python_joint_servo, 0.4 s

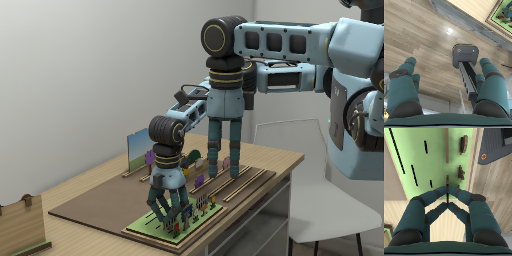R joints 90 2 -107 64 -82 74 86, 515 29 74, 0 1 -100, -91 42 0, 0, tips 18 -7 129, 19 6 130, -19 6 130, -19 -8 130. L joints 0 124 20 118 -51 89 -56, 363 306 335, 0 0 -100, 0 -100 0, 112, tips 19 66 131, 19 -66 131, -19 -66 131, -19 66 131. Torso joints 742. Base. Camera 324 1222 676, 10 -95 -30, -99 -11 -1
right.servo_j([1.574, 0.031, -1.874, 1.116, -1.432, 1.290, 1.503])
right.gripper.move(0.000)
right.move_thumb(0.018, -0.007, 0.129)
right.move_index(0.019, 0.006, 0.130)
right.move_middle(-0.019, 0.006, 0.130)
right.move_ring(-0.019, -0.008, 0.130)
left.servo_j([0.005, 2.169, 0.349, 2.064, -0.886, 1.557, -0.976])
left.gripper.move(0.112)
left.move_thumb(0.019, 0.066, 0.131)
left.move_index(0.019, -0.066, 0.131)
left.move_middle(-0.019, -0.066, 0.131)
left.move_ring(-0.019, 0.066, 0.131)
torso.move(0.742)
base.move(0.000, 0.000, 0.000)

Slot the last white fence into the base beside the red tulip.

right.servo_j([1.558, 0.012, -1.882, 1.088, -1.437, 1.288, 1.488])
right.move_thumb(0.018, 0.017, 0.115)
right.move_index(0.019, -0.030, 0.101)
right.move_middle(-0.019, -0.029, 0.103)
right.move_ring(-0.019, 0.027, 0.104)
